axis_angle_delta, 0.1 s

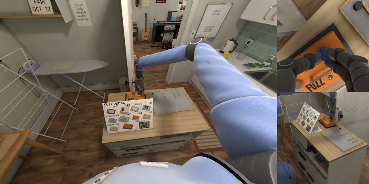R 867 -121 105, 1 0 -100, -73 -68 0, 7, tips 0 -15 175, 15 13 177, -15 15 177. Base. Camera 139 -16 873, 68 -9 -73, -13 -99 0

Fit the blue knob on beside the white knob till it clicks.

position: 0.1 0.1 -0.3; rotation: -0.26 0.97 0.00 1.1; gripper: 0.0; thumb: 0.0 1.2 -0.5; index: 0.0 -0.7 -0.3; middle: 0.0 -1.2 -0.5
base: 0.0 0.0 0.0
